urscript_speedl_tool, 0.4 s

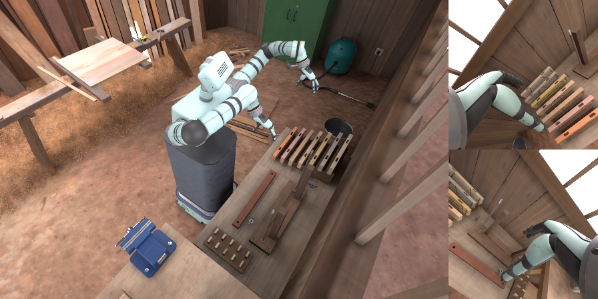R 178 803 748, 0 100 0, 80 0 -60, 81, tips 13 -10 103, 18 89 104, 3 90 105. L 426 788 1065, 0 100 0, -80 0 60, 81, tips 13 10 103, 18 -89 104, 3 -90 105. Base. Camera 1286, 0 77 64, 100 0 0

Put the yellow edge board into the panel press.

speedl(in_tool([0.010, -0.004, -0.002, 0.00, 0.00, 0.00]), a=5) # right
rq_move(0) # right
set_thumb([0.000, 0.000, 0.000]) # right
set_index([0.000, 0.000, 0.000]) # right
set_middle([0.000, 0.000, 0.000]) # right
speedl(in_tool([-0.009, 0.003, 0.001, 0.00, 0.00, 0.00]), a=5) # left
rq_move(0) # left
set_thumb([0.000, 0.000, 0.000]) # left
set_index([0.000, 0.000, 0.000]) # left
set_middle([0.000, 0.000, 0.000]) # left
set_base([0.000, 0.000, 0.000])
